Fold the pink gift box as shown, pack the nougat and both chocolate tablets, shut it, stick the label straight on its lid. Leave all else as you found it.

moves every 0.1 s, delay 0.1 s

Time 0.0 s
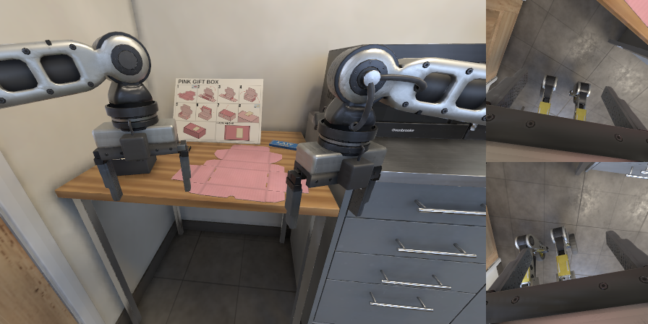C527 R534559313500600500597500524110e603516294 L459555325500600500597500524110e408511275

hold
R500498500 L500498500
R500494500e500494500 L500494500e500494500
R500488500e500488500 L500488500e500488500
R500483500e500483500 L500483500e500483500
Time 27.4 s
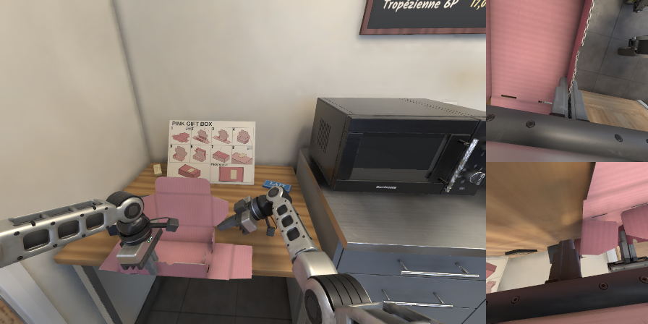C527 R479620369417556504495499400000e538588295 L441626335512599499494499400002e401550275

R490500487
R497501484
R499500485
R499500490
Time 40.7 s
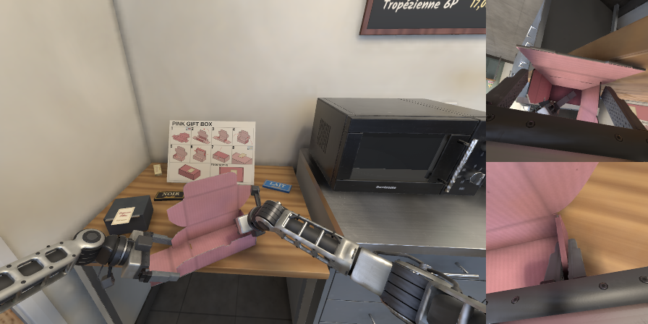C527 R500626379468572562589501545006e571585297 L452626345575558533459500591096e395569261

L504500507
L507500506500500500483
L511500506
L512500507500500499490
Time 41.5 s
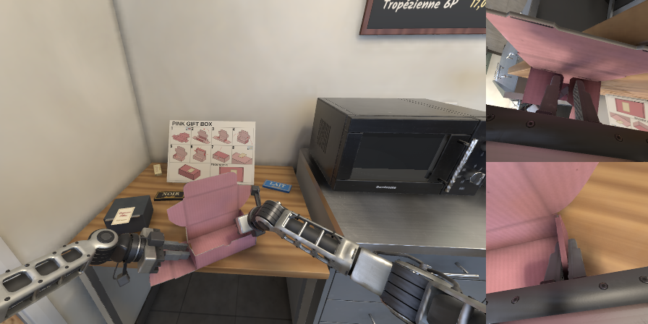C527 R500626379468572562589501545006e571585297 L459626350576553538455500589022e400572264

L515501508504500493500
L514501507503500492523
L512500505503500493500
L509500504503500495512
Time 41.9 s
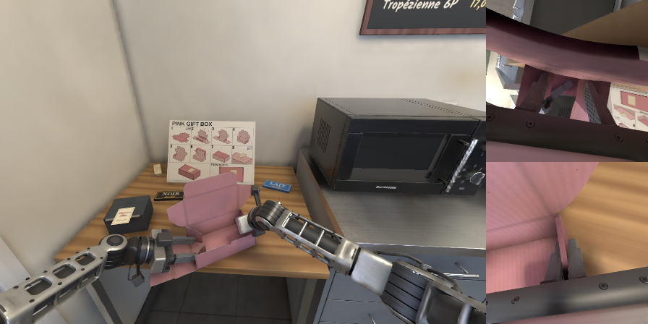C527 R500626379468572562589501545006e571585297 L466626354581542540455500589059e407578266

L506499504
L503500502500500500507
L502499502
L501500501500500500490
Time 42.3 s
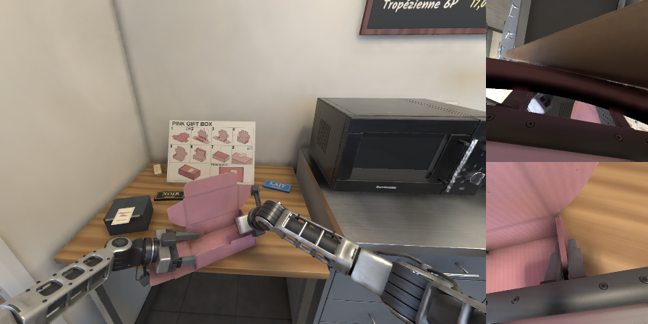C527 R500626379468572562589501545006e571585297 L469626355583537541455500590078e410580266

L499500499499500501490
L495501497498500504490
L491500495497500506460
L487500494496500507490
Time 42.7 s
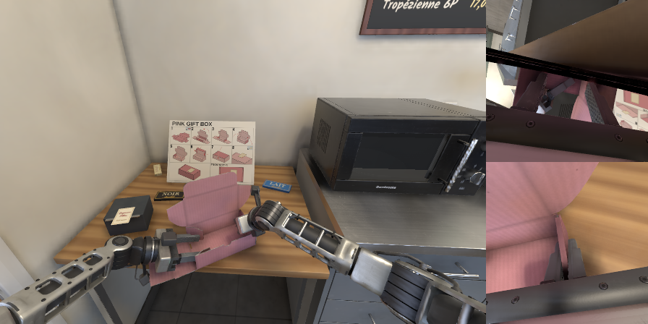C527 R500626379468572562589501545006e571585297 L468626355582540541456500590058e409578266

L483500492496500508490e482483497
L479500490496499508471
L480500490497500507500
L484500491500501506500
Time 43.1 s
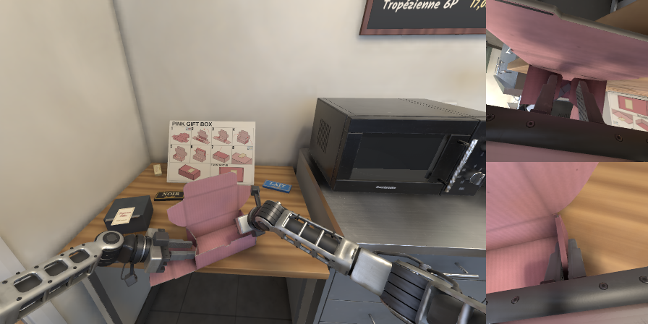C527 R500626379468572562589501545006e571585297 L461626351576552539455500589015e401572265

L489496490511505509500
L491493487522509513500
L491492485528510514500
L492491486529510514500
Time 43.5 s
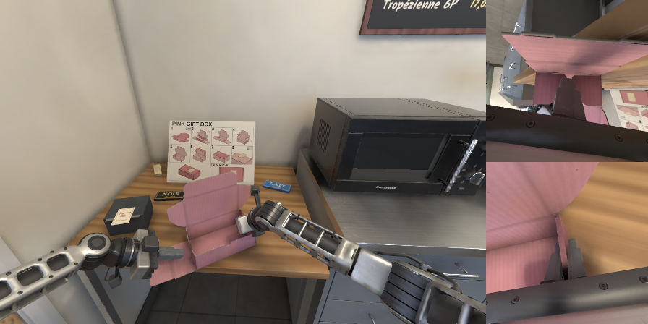C527 R500626379468572562589501545006e571585297 L455624346571556542463480590000e393569259

L492490486529511515500e483498476
L493491485528511515500e486500476
L499495483528510515500
L506500481529510515500
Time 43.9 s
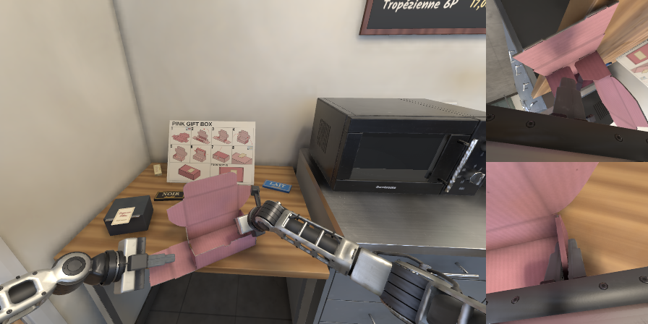C527 R500626379468572562589501545006e571585297 L452620340567550555486436576000e386569247

L513506479529511515500
L517510478528511515500
L516510480524509512500
L513508485518507509500
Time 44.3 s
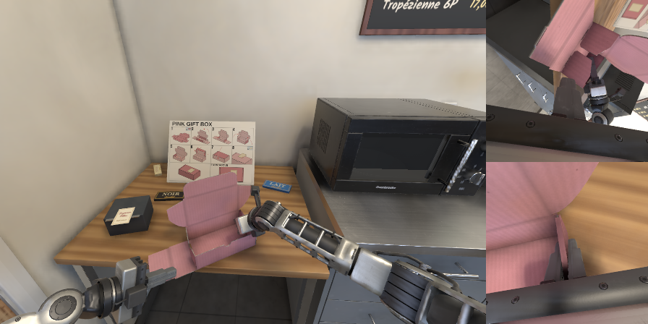C527 R500626379468572562589501545006e571585297 L457622330566539564514410541000e386578236

L508504492510504506500
hold
hold
L500501500
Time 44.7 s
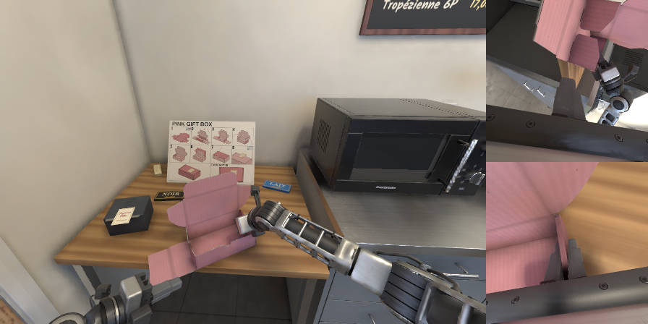C527 R500626379468572562589501545006e571585297 L460624326567534566525406524000e389584230

L500503500500499499500
L500512501503498497500
L499524501505496495500
L498531502506494494500
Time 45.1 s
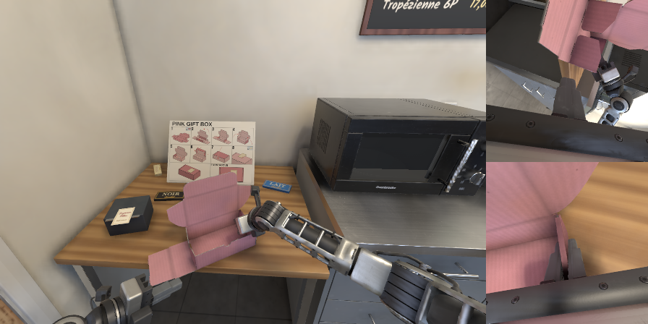C527 R500626379468572562589501545006e571585297 L460626326567532568523405522000e392588228

L497530507507493494500
L492518517504495496500
L488504526500498500500
L491489523495502506500
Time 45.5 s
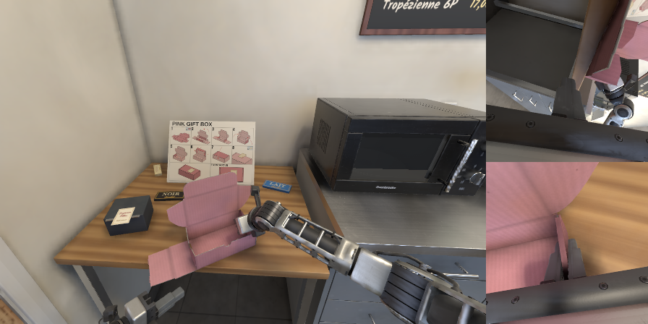C527 R500626379468572562589501545006e571585297 L458637330563521575513402516000e410603222

L497481511489505511500
L498479504486507513500
L497482502485509514500e464451535
L497484503485511515500e484466530
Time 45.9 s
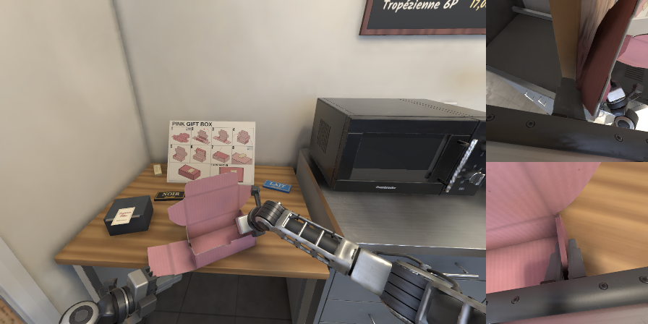C527 R500626379468572562589501545006e571585297 L456631336564539567527408527000e395588236

L499484506486513515500e496474531
L501483510490514512516
L507483513495514506500
L511484513499513501526
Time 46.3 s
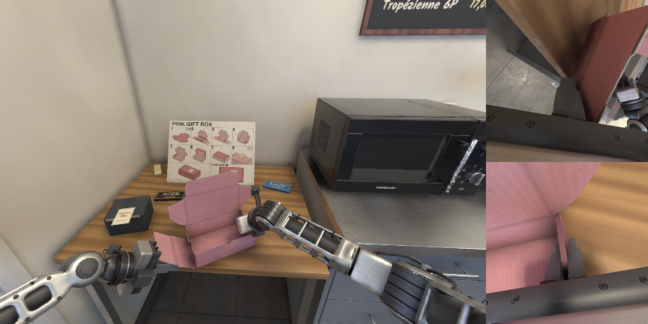C527 R500626379468572562590501545006e571585297 L455624339563563545552422536006e391576250

L511485512500510499500
L512490510499506502500
L513493509497503506500
L514497507495501510500
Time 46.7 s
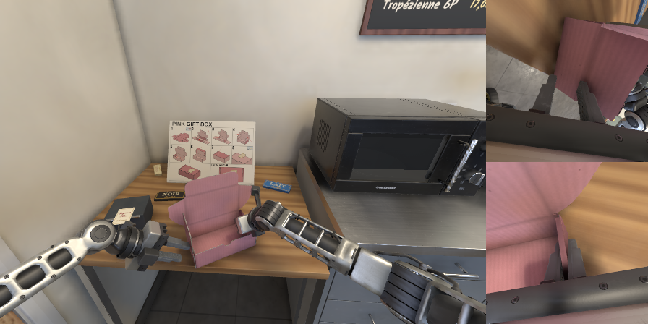C527 R500626379468572562589501545006e571585297 L460618344568565534559424529032e396574259

L515498507494500512500
L514499506494500512500
L511500504496500510500
L507503502496500509500
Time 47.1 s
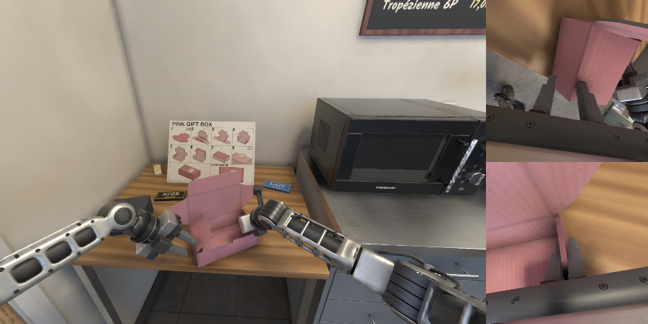C527 R501626380469572562590500545006e571585297 L464616346555579527571439535032e401568268

L503506501495500510500
L502508501493500513495
L500509500492500515500
L498510499492499516492e520486518
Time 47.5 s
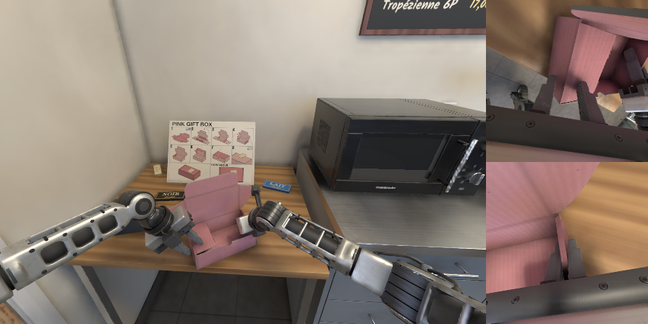C527 R500626380469572562589500545006e571585297 L466618347542589520580454539028e407564274

L497510498492499517500
L497511498492500517494
L496512498492500515500
L495512503499500516500
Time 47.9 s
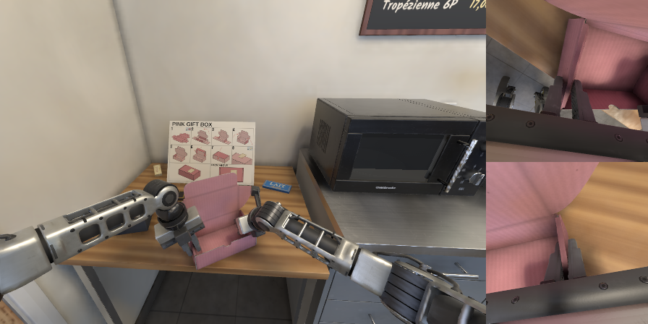C527 R500627379468572562589501545006e571585297 L465621347519598509588479543015e416558282

L489510512512499520500
L484510521523498522500
L481510525529498520500
L481510526531498518500e498502499
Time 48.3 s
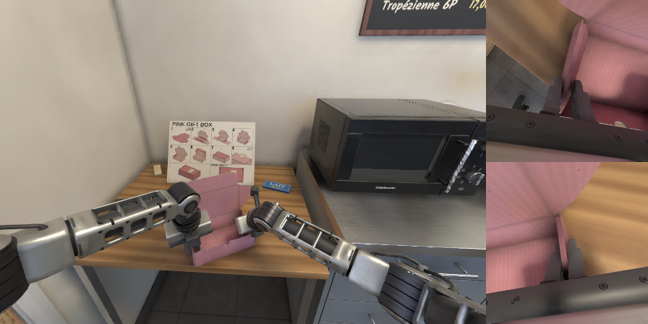C527 R500627380472572564591500541006e569586297 L463623351492597523590497544016e422556285

L481510525531499517500
L484508521525499514492
L491506512513499507492
L494504504
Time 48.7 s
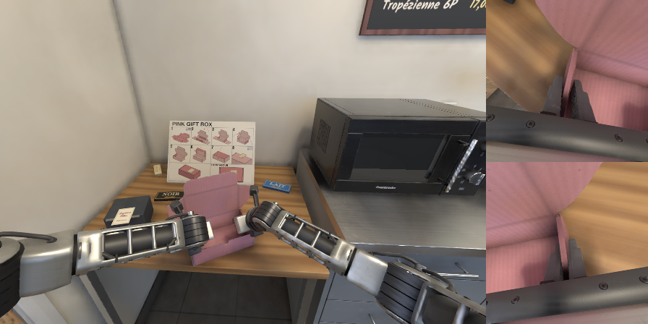C527 R499626380471572563591500542007e569586297 L458624360471575560590499544015e422557284

hold
L495505502
hold
L495508502
L495512502
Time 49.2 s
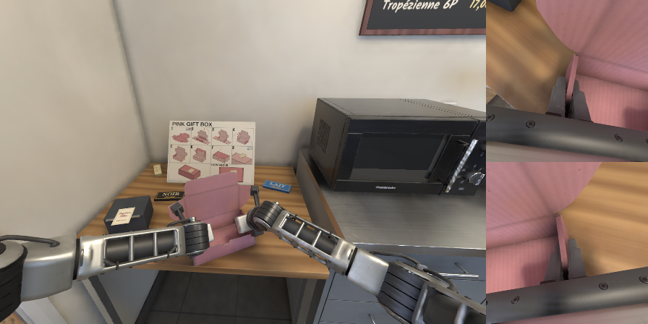C527 R500627380471572563591500542006e569586297 L457624361471572563590499543007e422558284

L495515502
L495519501
L495519500
L496516500
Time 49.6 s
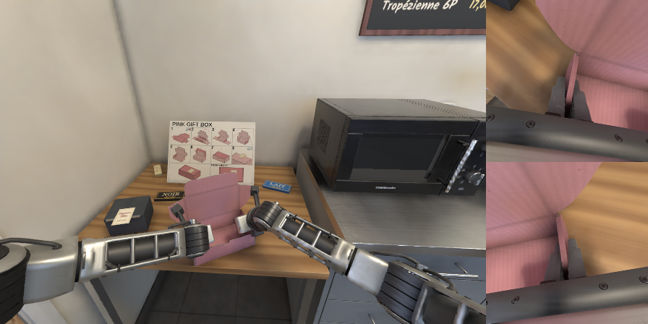C527 R500627380471572563591500542006e569586297 L457626361471571564590499543008e422559284

L496514499
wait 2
L496509499
L496506499499498500509
L496505499
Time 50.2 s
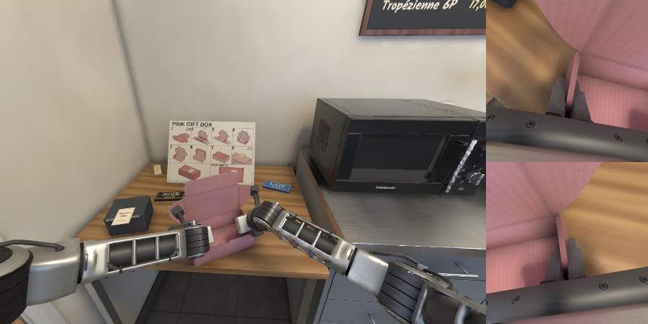C527 R500627380471572563591500542006e569586297 L457627361471572563590499543007e423560284

hold
hold
L498503500
L498494500
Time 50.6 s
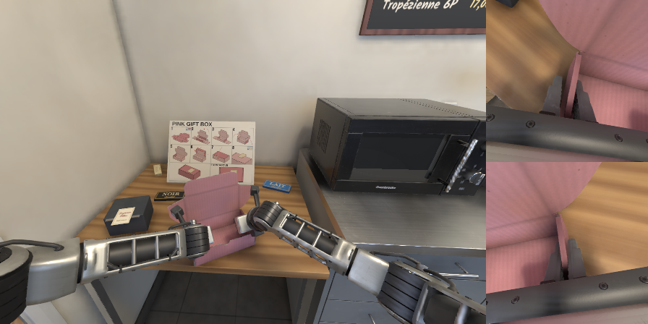C527 R500626380471572563591500542006e569586297 L457627361470572562590500544016e423560283

R499501496499497501500 L499481499e494487502
R505501493499504500500 L504466492498500499500e489478502
R511501488499512500500 L508457485496502498516e487474502
R517502482499519500500 L511457487494509496500
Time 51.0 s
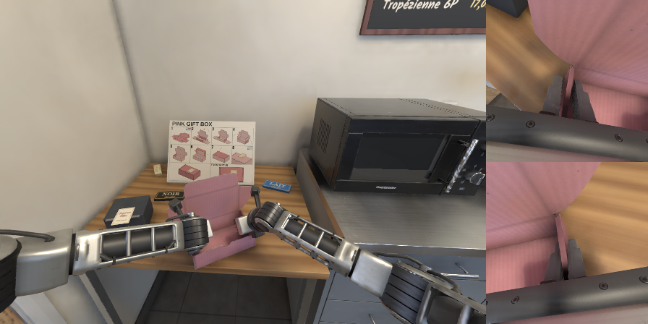C527 R500626378471572563591501542006e571586296 L457619359470573561590500544016e420554284

R520502479499522500500e504511487 L513458494493518493527
R518501480499521500500e502509490 L513449501498528489500
R515501485500517500510 L511440506506535487516
R508501491500509499500 L508439510516536489500
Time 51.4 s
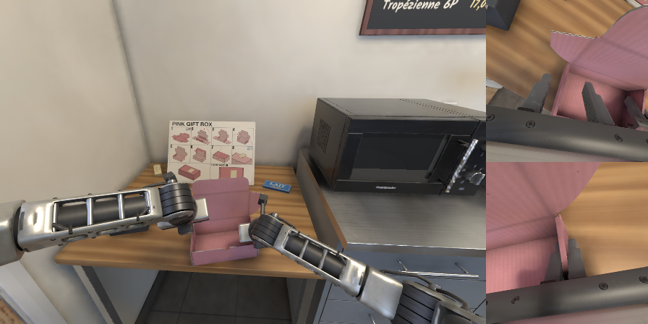C527 R508626370489572569599502514006e573591291 L462598356493579561598493520048e409543280

L506444512525533491516
R501500500500501500500 L503452515532528493500
L502459517536522495500
L508470517536516496500
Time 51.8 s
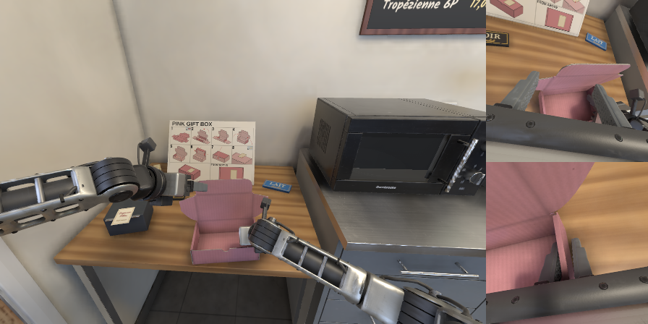C527 R510627368495572569600501506016e573592290 L465574362537552577593483467080e393541269

R500499502 L513481516534511496500
R499493506500500499500 L506496506527503496500
R498484509500501499500 L495508495520495496500
R499470499499501499500 L488515488514486497500
